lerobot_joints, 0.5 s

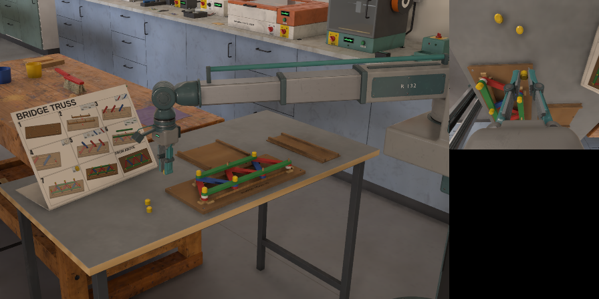R joints -54 88 210 210 0 -87 -36, 569 712 95, 0 1 -100, 100 0 0, 15. Torso joints 671. Base. Camera -697 1589 790, 69 -61 -38, -66 -75 1
{"j1.pos": -53.9, "j2.pos": 87.5, "j3.pos": 210.1, "j4.pos": 210.3, "j5.pos": 0.0, "j6.pos": -87.2, "j7.pos": -36.0, "grip.pos": 15, "t1.pos": 670.6, "forward.pos": 0.0, "left.pos": 0.0, "turn_left.pos": 0.0}

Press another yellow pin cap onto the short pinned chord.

{"j1.pos": -47.0, "j2.pos": 87.0, "j3.pos": 140.5, "j4.pos": 140.7, "j5.pos": -0.1, "j6.pos": -86.9, "j7.pos": -42.8, "grip.pos": 0, "t1.pos": 670.6, "forward.pos": 0.0, "left.pos": 0.1, "turn_left.pos": 0.0}
